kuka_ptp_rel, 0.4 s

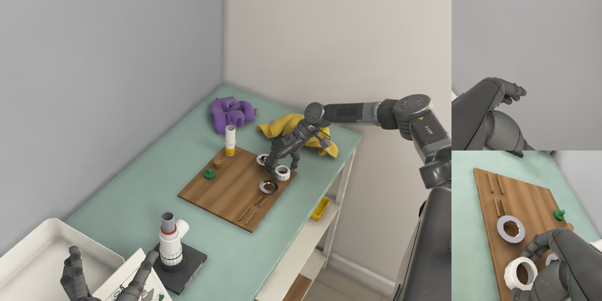R joints 66 69 -92 59 136 -47 -75, 469 -509 35, -1 0 -100, 75 66 0, 43, tips 15 17 124, 24 75 125, 6 75 125, -9 40 58, -21 40 53. L joints 30 38 16 120 69 -54 88, 484 278 521, 42 -89 17, -90 -43 -1, 96, tips 15 12 123, 21 -106 124, 4 -106 125, -13 -107 122, -28 -104 102. Torso joints 361. Base. Camera 139 614 1142, 32 -68 -66, -90 -44 2

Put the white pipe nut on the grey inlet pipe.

R: PTP_REL {A1 5.71, A2 2.30, A3 -0.42, A4 7.67, A5 -7.14, A6 -0.95, A7 9.17}
R: GRIP(28.4)
R: SET_ring({ring_x -0.9, ring_y 0.9, ring_z -0.3})
R: SET_little({little_x -0.4, little_y 0.9, little_z -0.8})
